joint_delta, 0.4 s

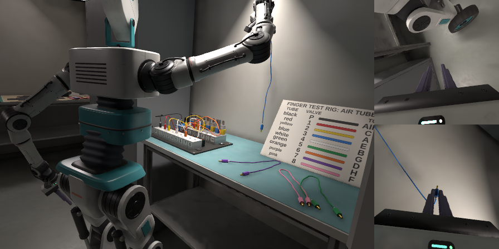R joints 127 57 -86 72 91 -64 55, 652 -400 1397, 90 15 -41, 19 71 67, 12. L joints -52 17 11 74 113 -27 -30, 64 372 513, 49 -19 -85, -77 36 -52, 30. Torso joints 375. Base. Camera -566 -694 1207, 84 49 -21, 52 -86 5

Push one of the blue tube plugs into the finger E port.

R500500500500500500500488 L500500500500500500499500 B500500500
